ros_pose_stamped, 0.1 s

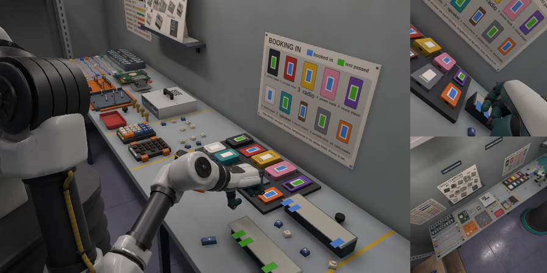R 398 -355 88, 28 -24 -93, 82 -44 36, 26, tips 16 18 107, 16 75 109, 7 43 74, -10 40 66, -21 39 59. Base. Camera -240 -559 634, 77 40 -49, 47 -88 1
pose: {position: {x: 0.3984, y: -0.3547, z: 0.0876}, orientation: {x: 0.847, y: 0.498, z: 0.059, w: 0.176}}
gripper: {position: 0.0260}
thumb: {thumb_x: 0.0162, thumb_y: 0.0184, thumb_z: 0.1073}
index: {index_x: 0.0161, index_y: 0.0753, index_z: 0.1086}
middle: {middle_x: 0.0065, middle_y: 0.0434, middle_z: 0.0744}
ring: {ring_x: -0.0102, ring_y: 0.0402, ring_z: 0.0658}
little: {little_x: -0.0210, little_y: 0.0390, little_z: 0.0592}
base: {forward: 0.0000, left: 0.0000, turn_left: 0.000}

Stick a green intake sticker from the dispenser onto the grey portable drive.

pose: {position: {x: 0.3422, y: -0.3680, z: 0.0878}, orientation: {x: 0.842, y: 0.496, z: 0.067, w: 0.202}}
gripper: {position: 0.0252}
thumb: {thumb_x: 0.0161, thumb_y: 0.0184, thumb_z: 0.1063}
index: {index_x: 0.0161, index_y: 0.0733, index_z: 0.1076}
middle: {middle_x: 0.0065, middle_y: 0.0434, middle_z: 0.0749}
ring: {ring_x: -0.0098, ring_y: 0.0403, ring_z: 0.0668}
little: {little_x: -0.0206, little_y: 0.0390, little_z: 0.0593}
